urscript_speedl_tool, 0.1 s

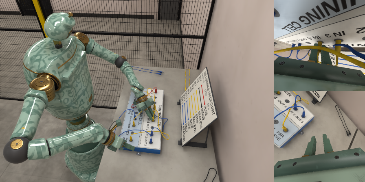R -52 837 518, 70 71 8, 58 -50 -65, 22. L 76 950 801, 45 67 -60, 80 0 60, 12. Base. Camera 1024, -2 67 74, 100 2 0

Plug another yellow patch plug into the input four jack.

speedl(in_tool([0.000, 0.000, 0.000, 0.00, 0.00, 0.00]), a=5) # right
rq_move(205) # right
speedl(in_tool([0.004, 0.001, 0.003, 0.02, 0.02, -0.01]), a=5) # left
rq_move(255) # left
set_base([0.000, 0.000, 0.00])
